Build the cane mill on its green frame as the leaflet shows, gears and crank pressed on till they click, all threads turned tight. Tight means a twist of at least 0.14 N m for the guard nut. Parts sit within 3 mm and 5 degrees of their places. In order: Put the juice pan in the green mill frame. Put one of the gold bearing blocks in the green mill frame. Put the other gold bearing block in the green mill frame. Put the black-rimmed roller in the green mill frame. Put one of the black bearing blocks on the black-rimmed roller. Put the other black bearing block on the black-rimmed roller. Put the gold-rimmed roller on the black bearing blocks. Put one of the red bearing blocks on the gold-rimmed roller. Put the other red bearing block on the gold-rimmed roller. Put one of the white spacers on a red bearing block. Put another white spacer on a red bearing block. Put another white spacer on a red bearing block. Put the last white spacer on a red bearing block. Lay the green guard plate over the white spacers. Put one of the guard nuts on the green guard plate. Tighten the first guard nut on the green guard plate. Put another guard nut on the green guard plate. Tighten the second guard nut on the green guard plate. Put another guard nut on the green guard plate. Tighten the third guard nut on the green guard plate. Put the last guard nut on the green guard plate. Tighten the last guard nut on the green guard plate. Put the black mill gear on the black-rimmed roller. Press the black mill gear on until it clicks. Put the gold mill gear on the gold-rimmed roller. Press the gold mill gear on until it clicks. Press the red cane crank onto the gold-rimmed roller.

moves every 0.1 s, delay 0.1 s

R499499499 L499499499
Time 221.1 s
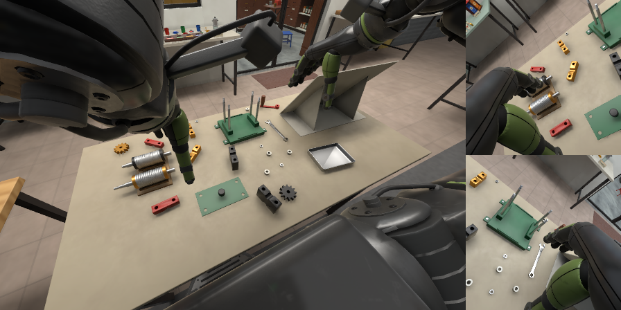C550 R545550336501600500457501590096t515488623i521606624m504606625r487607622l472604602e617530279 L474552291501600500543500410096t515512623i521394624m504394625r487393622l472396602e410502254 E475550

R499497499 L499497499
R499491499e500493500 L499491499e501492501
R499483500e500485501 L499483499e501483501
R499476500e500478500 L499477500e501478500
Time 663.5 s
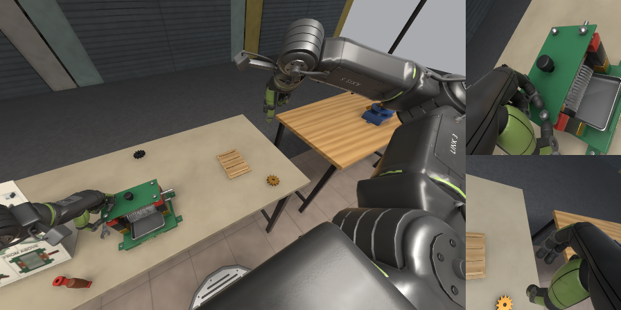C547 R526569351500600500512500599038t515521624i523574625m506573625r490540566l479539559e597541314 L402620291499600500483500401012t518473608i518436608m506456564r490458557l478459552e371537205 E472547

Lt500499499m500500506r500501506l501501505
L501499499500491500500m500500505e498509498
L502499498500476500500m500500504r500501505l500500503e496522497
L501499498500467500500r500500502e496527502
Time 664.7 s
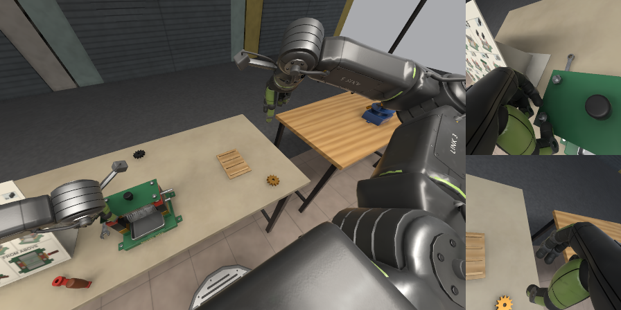C547 R526569351500600500512500599038t515521624i523574625m506573625r490540566l479539559e596541314 L402619290501600500599499484013t518473606i517433608m506456574r490460566l478461559e374550231 E472547

L501498498499446501500t500498500i500501500e525475538
L500498499500465501500t500493498i501507497m500500499r500500499l500500499
Lt501484493i503515492m500500497r500500497l501500497
L499500498500498499500t500499501i500501501m500500501r499500500l501500500
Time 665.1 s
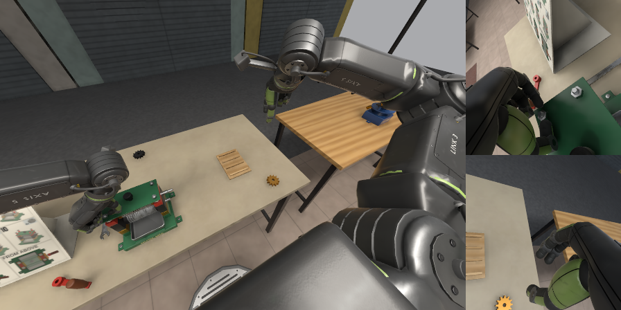C547 R526569351500600500512500599038t515521624i523574625m506573625r490540566l479539559e596541313 L403620289499600500589501546006t518468605i518438606m506456573r490460566l478461559e383543247 E472547

Lt501496499i501504499m500501500r500500499l501500500
Lt500504502i499495503m500500502r500500502l500500502
L500501499t500505501i500503502
Lt500498500i500502500r500500501
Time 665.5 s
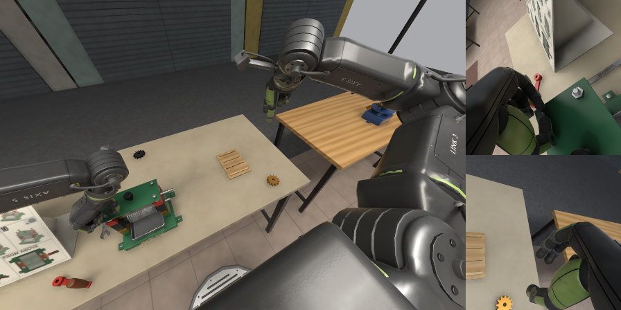C547 R526569351500600500512500599038t515521624i523574625m506573625r490540566l479539559e596541314 L403620290500600500589500546004t518467605i518439607m506457574r490460566l479461559e383544247 E472547

Lt500495499i501504498m500500499r500500499l500500499
L500500498t500494498i500503498m500500498r500500497l500500498
Lt500495498i500504498m500500497
Lt500495498r500499498l500500498
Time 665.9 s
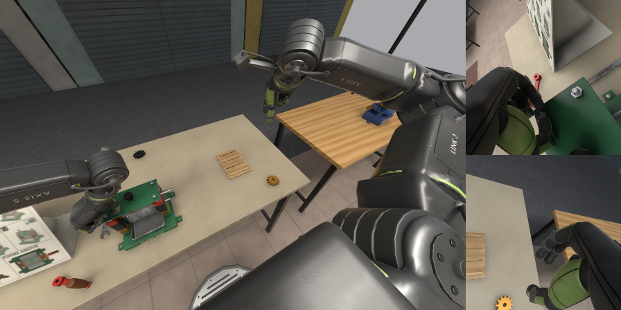C547 R527569351500600500512500599038t515521624i523574625m506573625r490540566l479539559e597541314 L403620290500600500589500546002t518466605i518441607m507456572r490460564l478461558e383544247 E472547

Lt500494498i501506498m500500498r500499498
Lt500493497i501507497
Li501508497m500500499l501499499
Lt501492496i502508496m500500499
hold
L500500499500502500500t501490495i502509495m500500499r500500499
L499500499500510500500
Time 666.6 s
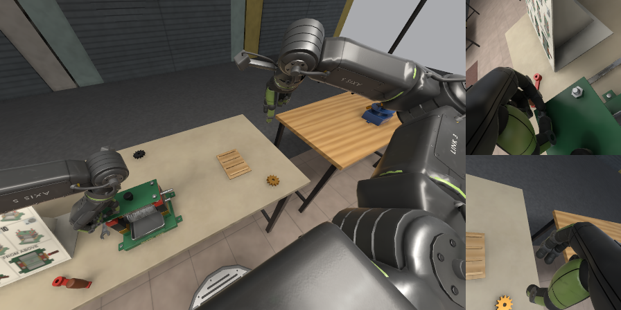C547 R527569351500600500512500599038t515521624i523574625m506573625r490540566l479539559e597541314 L403620289500600500589500546001t519465606i519442607m507456569r490459562l479460556e383544247 E472547

L499500499500519500500t500489495i501511495m500500499l500500499
L499500499500527500500
L498500499500532500500t500488494i502512494r500500499e492492485
L498500498501534500500
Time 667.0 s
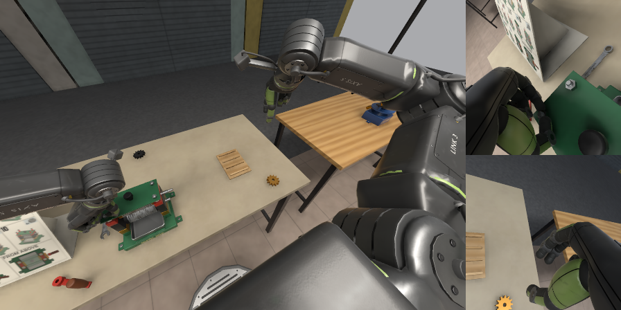C547 R526569351500600500512500599038t515521624i523574625m506573625r490540566l479539559e596541314 L403620290500600499599500516001t518465606i518442608m507456568r490459561l479460555e381542244 E472547

L499500498501534500500t501486493i503513492m500500499
L499501499500534500500
L499500499500534500500t501485492i503514491r500499499l500500499
L499500499500534500500
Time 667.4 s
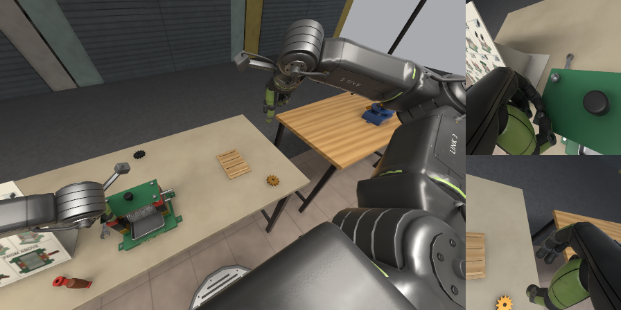C547 R526569351500600500512500599038t515521624i523574625m506573625r490540566l479539559e596541314 L402620290500600500594500465001t519466606i518442608m507456568r490459560l479460555e377540235 E472547

L499500499500534500500t500484491i503515490m500500499e487507464
L499500499500534500500
L499500500501534500500t500483490i503516490r500500499e489516460
L500500500501534500500
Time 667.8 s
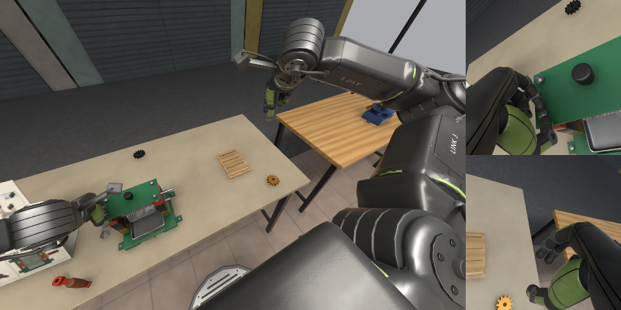C547 R526569351500600500512500599038t515521624i523574625m506573625r490540566l479539559e596541314 L402620290500600499564500423001t520466606i519442608m507456567r490458560l478460554e372541220 E472547

L500500500500534500500t500481489i503517488m500500499l500499499e494514466
L499500500500534500500
L499501499500534499500t499480488i504518487e498507475
L499501499500534499500
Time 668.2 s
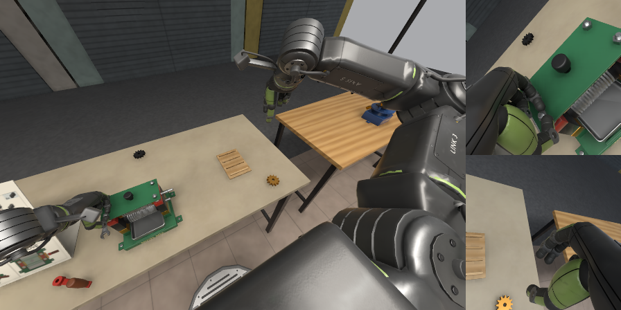C547 R526569352500600500512500599038t515521624i523574625m506573625r490540566l479539559e596541314 L402620290499600499519499402001t522465606i518442608m507456566r490458559l478459553e369546206 E472547

L499500500501532500500t497480487i505519486m500499499r499500499
L497499500501524500500i504520486
L495500499501516500500t497487492i504519487
L495500498501508500500t497487491r500499499l501500499
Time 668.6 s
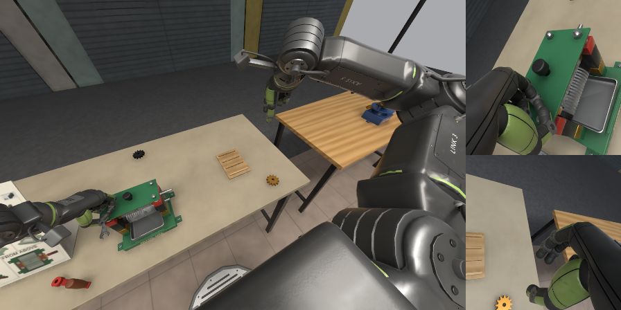C547 R526569351500600500512500599038t515521624i523574625m506573625r490540566l479539559e596541314 L403620291500600500476500403000t524456603i519446606m507455565r490458558l478459553e369546202 E472547

L495501496500503500500t499486490i504518488l500500499
Lt497492494i502512492m500501501r500500501l500500501
Lt495504501i500500499m500501505r500502504l501501504
L495501496499499500500t494516503i498489502m500502507r500503505l501503505
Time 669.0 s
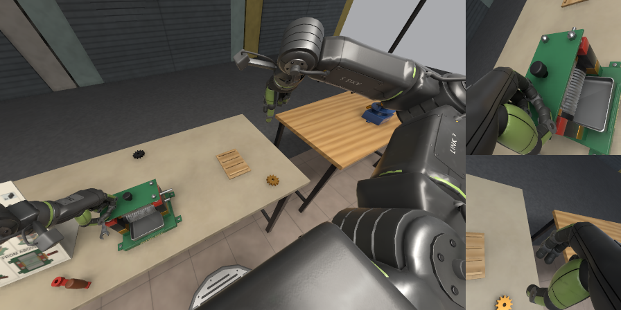C547 R526569351500600500512500599038t515521624i523574625m506573625r490540566l479539559e596541314 L403619291500600501471501404000t524455603i520446606m507456565r490458558l478459553e369546201 E472547

Lt494518503i498488502m499501507r500501506l501501505
Lt492521505m499500505l500501504
L494500498t491517504m500500502r500500502l500500502
Lt496506501m500499501r500500502
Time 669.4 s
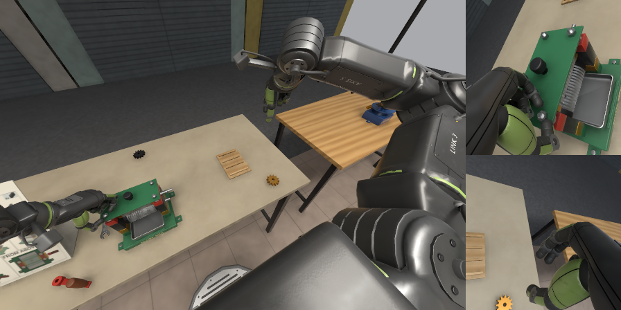C547 R526569351500600500512500599038t515521624i523574625m506573625r490540566l479539559e596541314 L402620291499600500471500404012t518473607i518434608m506457574r490460565l479461559e369546202 E472547

Lt500500499i500501500r500500501
Lt502491497i501506497m500499499r500500499l501499499
Lt503484494i502513494m500500497r500500497l501499498
Lt503481493i503515492m500500497l501500497
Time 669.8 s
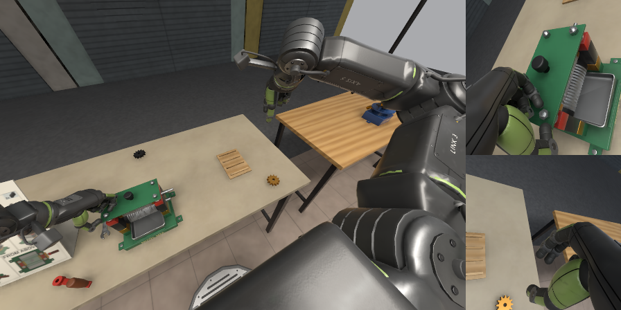C547 R526569351500600500512500599038t515521624i523574625m506573625r490540566l479539559e597541314 L402620291500600500472500404009t517471605i518438606m506456573r490460565l479461559e369546202 E472547

Lt500504502i499493503m500500502r500500502l500500501
L501499499500499500500t500506502i498491504m500500502r500500502
L501499499500488500500t500507503i498490504m500500502r500500502l500500502e499509497
L501498498500476500500t500503501i499497501m500500501e498516494
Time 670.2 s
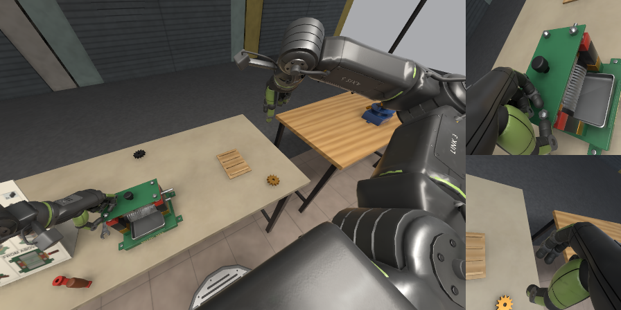C547 R527569351500600500512500599038t515521624i523574625m506573625r490540566l479539559e597541314 L402620291500600500474500403010t517471606i518435608m506456573r490460565l479461559e369546202 E472547

L500498498500470500500e498519498
Re500500500 L500498499500463500500e499521508
L500499499500456500500
L500498499500452500500i500501500
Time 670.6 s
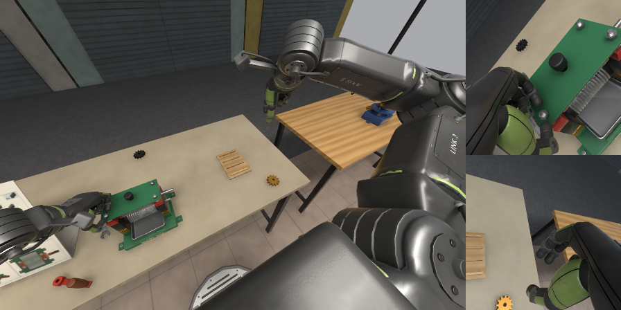C547 R527569351500600500512500599038t515521624i523574625m506573625r490540566l479539559e597541314 L402620290500600499525499403012t517473606i517433608m506457574r490460566l479461559e369554202 E472547

L500498499500450500500t500499500i500502500
L501499499500462501500t500496499i501504498
L501500499500483501500t501487495i502512494m500500497r500500498l500500498
Lt500495498i501505498m500500499r500500499l501500500
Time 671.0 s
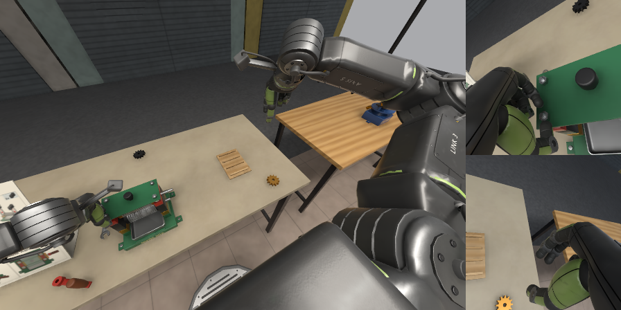C547 R526569351500600500512500599038t515521624i523574625m506573625r490540566l479539559e596541314 L402619290500600500576500435008t517470606i518436607m506457574r490460566l479461559e370557216 E472547

Lt501490496i502510496m500500498r500499498l500500498
Lt500504501i499494503m500500502r500500502l500500501
L499501500t500506502i499495504r500500502
L499502500t500495498i500505499m500499500r500500501l501500500
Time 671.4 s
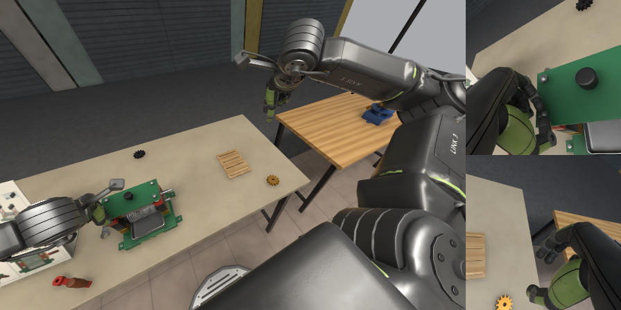C547 R526569351500600500512500599038t515521624i523574625m506573625r490540566l479539559e596541314 L402619290500600500576500435003t518467605i519441605m506457573r490460565l478461558e370558218 E472547

Lt502482491i504518490m500500497r500500497l501500498
Lt503475485i505523484
Li505521485m500500497r500500497l501500497
Lt503475484i505523484m500500497r500500497
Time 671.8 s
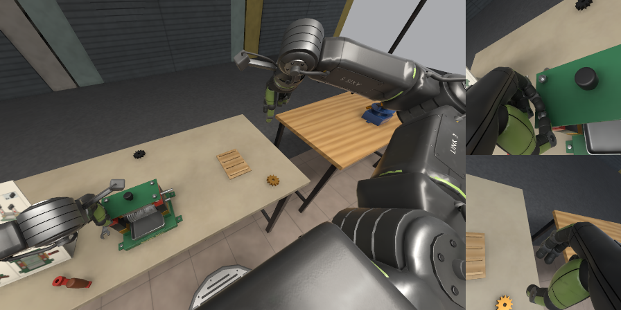C547 R526569351500600500512500599038t515521624i523574625m506573625r490540566l479539559e596541314 L402620290500600500576500435002t518466606i519442607m506457571r490460563l479461557e370558218 E472547

Lm500500497l500500498
Li505523483m500500497r500500497l500500498
Li505523482m500500497l500500498
Lt503476482m500500497r500499497l500499498
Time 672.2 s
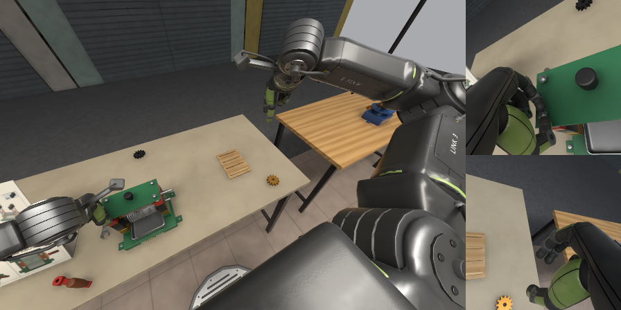C547 R526569352500600500512500599038t515521624i523574625m506573625r490540566l479539559e596541314 L402620290500600500576500435001t518465607i519442608m506456567r490460560l479461554e370558218 E472547

L499501499500506500500
L499501499500515500500m500499498r500499498l500499498
L500501499500523500500
L500501500500527500500
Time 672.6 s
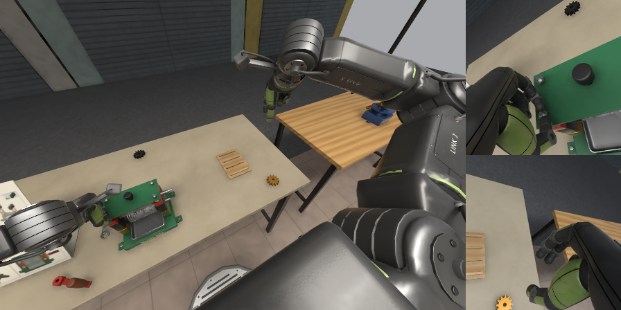C547 R526569352500600500512500599038t515521624i523574625m506573625r490540566l479539559e596541314 L402620290500600500566500425001t519465606i518442608m506456564r490459557l479460552e369557215 E472547

L500501500500529500500m500499499r499499499l500499499
L501501500501530500500
L501501500501526500500
L501501500500519500500i506523481r500498499
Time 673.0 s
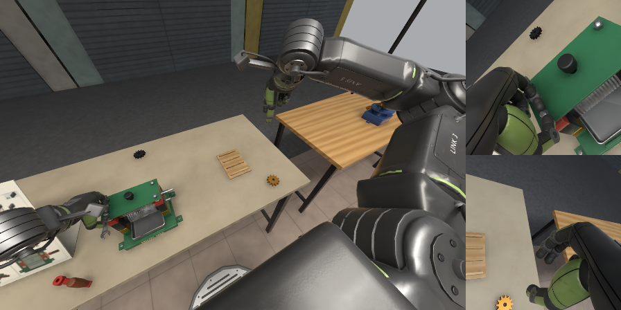C547 R526569352500600500512500599038t515521624i523574625m506573625r490540566l479539559e597541314 L402620290500600500530500405002t523466606i518442608m506455563r490458556l478459551e369556204 E472547

L501501500500512500500
Lt498476484i506522482
L501501499500502500500t498488493i503512493r500501500
Lt500501500i500500501
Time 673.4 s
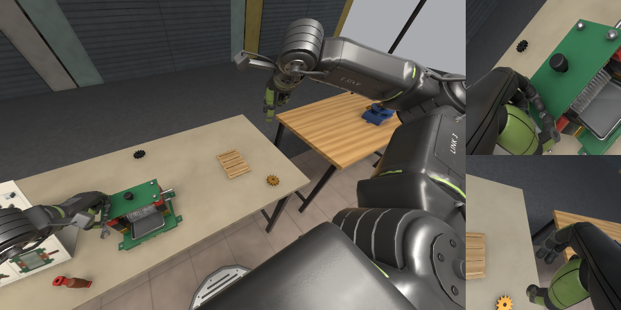C547 R526569352500600500512500599038t515521624i523574625m506573625r490540566l479539559e596541314 L402620291500600500516500401001t524465606i518442608m506455563r490457556l478458550e369556201 E472547

Lt500503500i498498500
Lt500506501i495493501
Lt498509502i497490500m500501503r500501502l500501502
Lt496506501i498490500m500502507r500502506l501502505
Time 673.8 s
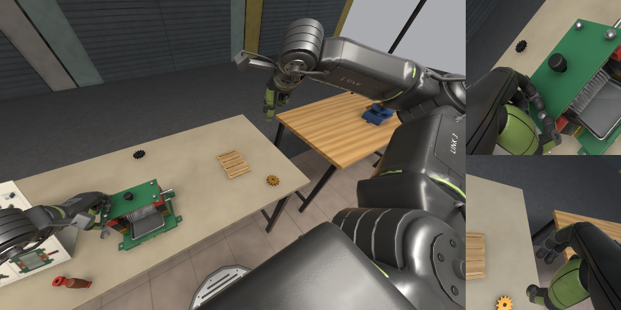C547 R526569351500600500512500599038t515521624i523574625m506573625r490540566l479539559e596541314 L402620290500600500515500401006t524469606i519440608m506455563r490458556l478459551e369556201 E472547

Lt494503500i498492500m500502507l500501504
Lt495501500m500501507l501501506
Lt496500499r500500502
L500499499t499495498i500504499r500500504
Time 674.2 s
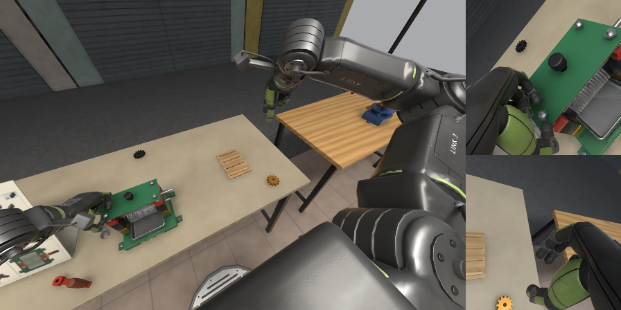C547 R526569351500600500512500599038t515521624i523574625m506573625r490540566l479539559e597541314 L402620290500600500515500401014t518473607i517431607m506457572r490460562l479461557e369556201 E472547

Lt501488495i502512496m500499498r500500501l500500499
Lt502481492i503518492m500500497r500499498l500500497
Lt502484493i503515493m500500497r500500497
Lt500507502i499494503m500500502r500500502l500500502
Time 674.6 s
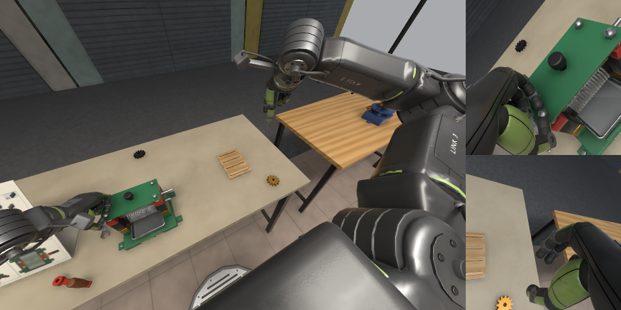C547 R526569351500600500512500599038t515521624i523574625m506573625r490540566l479539559e597541314 L402620290500600500515500401003t517466604i518440605m506457570r490459562l479461556e369556201 E472547

L500499500500496500500t500509503i498493504m500501503r500499503
L500498500500479500500t500510503i498492504m500500504r500499503
L501497498500462500500t500504501i499497501r500500502l500500502e501501528
L501498498500454500500t500499500
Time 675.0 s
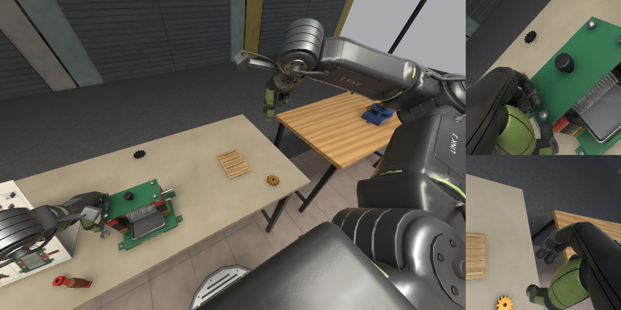C547 R526569352500600500512500599038t515521624i523574625m506573625r490540566l479539559e597541314 L402620290500600499536499407014t517474607i517433608m506457574r490459565l478461559e369556203 E472547

L500498499500457501500t500496499i500501499
L500499499500474501500t500492497i501508497m500500499r500500499l501500499
Lt500497499i500502499m500499500r500501500l501500500
L500500498500498500500t501491496i502510496m500500498r500500499l501500498
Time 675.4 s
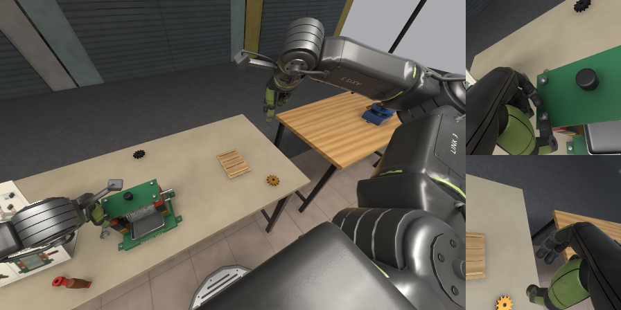C547 R526569351500600500512500599038t515521624i523574625m506573625r490540566l479539559e596541313 L402619290500600500576500435007t517469605i518437607m506457574r490459566l479461559e370557217 E472547

Lt500502501i500499501m500500501r500500501l500500501
Lt501495498i501507498m500500499r500500499l500500499
Lt500504502i499496503m500500501r500500501l500500501
L500500499t500503502i499496502
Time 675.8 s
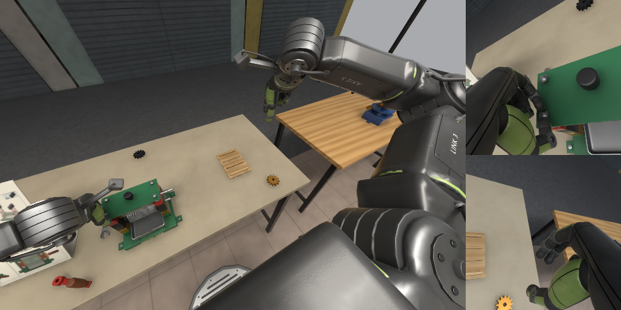C547 R526569351500600500512500599038t515521624i523574625m506573625r490540566l479539559e597541314 L402620290500600500576500435002t518467605i519441606m507457573r490460565l479461559e370558218 E472547

L500501499t500497500i500503500
Lt501485493i503515492m500500498r500500497l500500498
Lt500495500i501505500m500500501r499500500l500500499
Lt500497499i500502500m500500501
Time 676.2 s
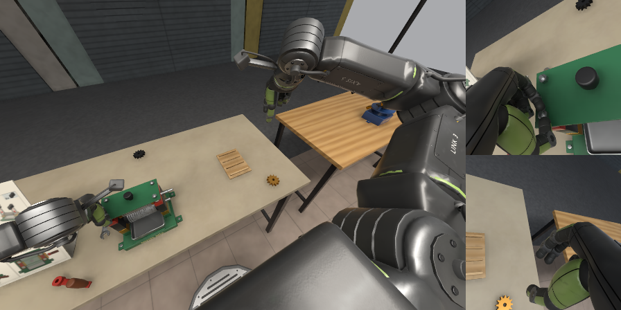C547 R526569351500600500512500599038t515521624i523574625m506573625r490540566l479539559e597541314 L402620290500600500576500435002t518466606i519442607m507457573r490460565l479461559e370558218 E472547

Lt501487493i502511494m500500499r500500499l500500499
Lt503478485i504520485m500500497r500500497l501500497
Lt504475483i505522483m500500497
Lt503474482i504524482m500500497r500500497l501499497
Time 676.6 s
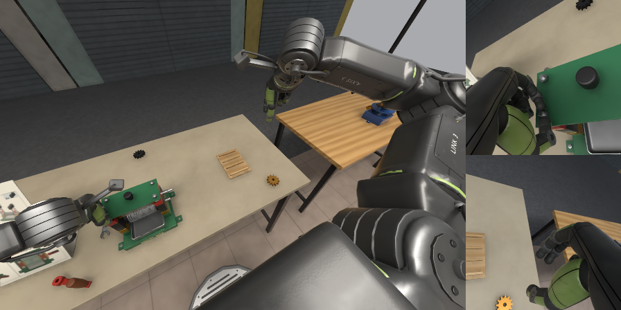C547 R526569351500600500512500599038t515521624i523574625m506573625r490540566l479539559e596541314 L402620290500600500576500435001t518465606i519442607m507457572r490460563l479461557e370558218 E472547

Lm500500497r500500497
Lm500500497l500500498
Lm500500497r500499497l500500498
L499500499500502500500
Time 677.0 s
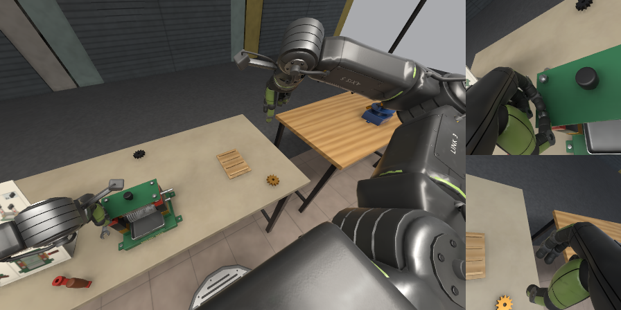C547 R526569352500600500512500599038t515521624i523574625m506573625r490540566l479539559e596541314 L402620290500600500576500435001t518465607i519442608m507457568r490460560l479460554e370558218 E472547

L499500499500511500500m500500497r500499497l500499498
L499500500500520500500
L500500500500528500500
L500500500500531500500m500499498r500499499l500499499
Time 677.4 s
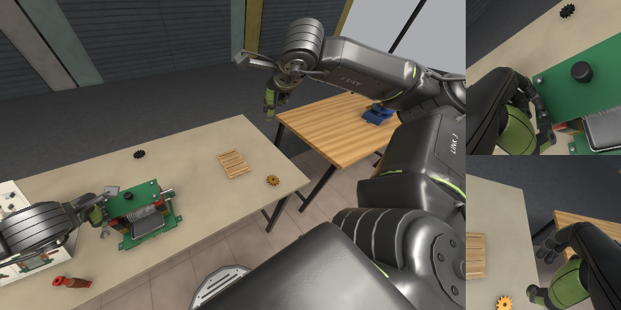C547 R526569352500600500512500599038t515521624i523574625m506573625r490540566l479539559e596541314 L402620290500600500562500421001t519465607i518442608m507457565r490459557l478459552e369557213 E472547

L500501500501526500500
L500501500501517500500
L501501500500509500500i506524480m500499499r499499499
Lt499480487i504519487r500499499
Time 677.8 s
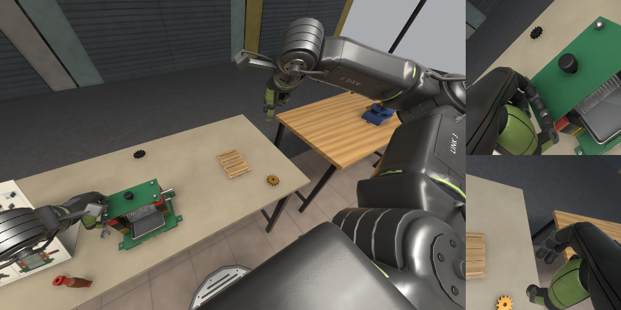C547 R526569352500600500512500599038t515521624i523574625m506573625r490540566l479539559e596541314 L401620290500600500534500406002t522466607i518442609m507456563r490458556l478458551e369557204 E472547

Lt499494497i501506497m500500501r501500500
Lt500501500i500499500m500501501r500501501
Lt500504500i500496500
Lt499506500i499493500l500500501
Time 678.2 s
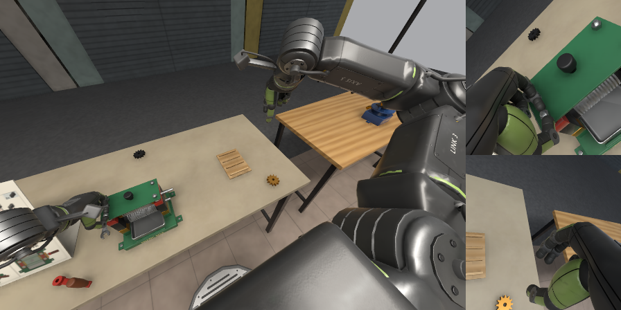C547 R526569352500600500512500599038t515521624i523574625m506573625r490540566l479539559e596541314 L402620290500600500532500405003t522467607i518441608m507456564r490458557l478458551e369557204 E472547

Lt497508500i499491500m500501505r500501504l500501501
Lt496507500i499492500m500500506l501502505
Lt495505500i499494500m500500506r500499505l500501503
Lt497500500m500500506r500500505l500501502
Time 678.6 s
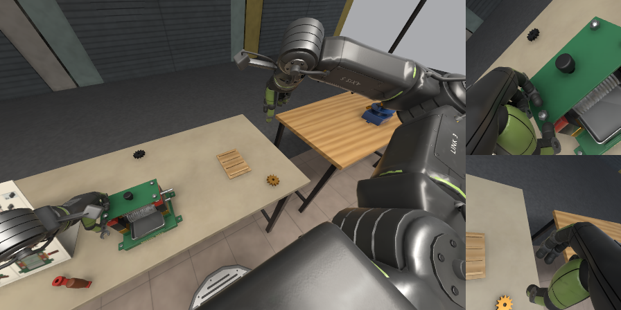C547 R526569351500600500512500599038t515521624i523574625m506573625r490540566l479539559e596541314 L402620290500600500532500405015t519475607i517433607m507456569r490459560l478460554e369557203 E472547

Lt499495499i500503499r500501505l501501504
Lt501486495i502513495m499500500r500501501l501500503
Lt503477489i504521489m500500497r500500497l501499500
Lt503475488i504519490r500500497l501500497
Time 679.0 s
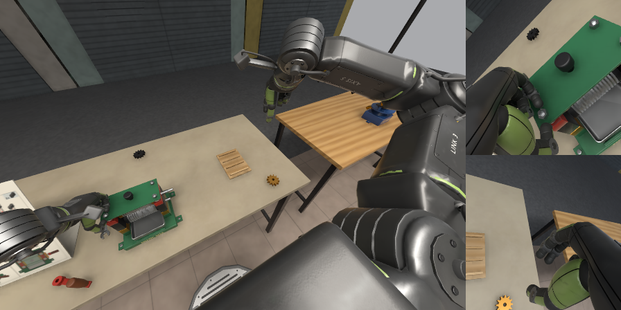C547 R526569352500600500512500599038t515521624i523574625m506573625r490540566l479539559e596541314 L402620290500600499532499405010t517473606i518439605m506457572r490460565l479461558e369557204 E472547

R497502500t500492500i500507500m500507500 L499496501t500501500i498493503m500500503r500500502l500500502
R486512503500499500500t500484500i500515500m500516500 L499487500500499501500i496492503r500500502l500500502
R472523505500497500500t500485500i500514500 L495475497500496501500i497490503m500500502r500500502l500500503e500488494
R461532506500496500500 L488464491500490500500i499497501m500500501r500500502e500486488
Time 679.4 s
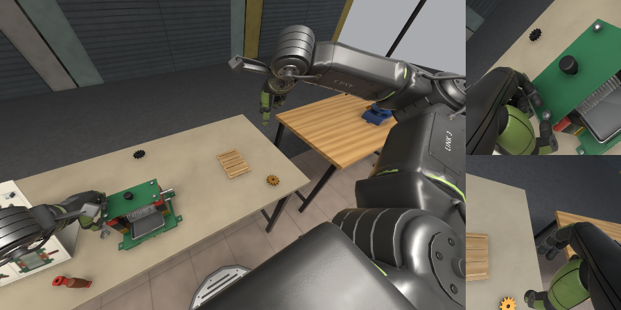C547 R522572353500600500511500599059t515510625i523584625m506584625r490540566l479539559e595541315 L401617290499600499534500406012t517472606i517433608m506457574r490460565l479460558e368556203 E472547

R454537506500496500500 L482456485500484500500e501486484
R452539506500495501500 L477451481500479500500e502485484
R452542507500495501500 L474450479500476500500i500501499e502485483
R452540508501496501500 L473449478500475501500
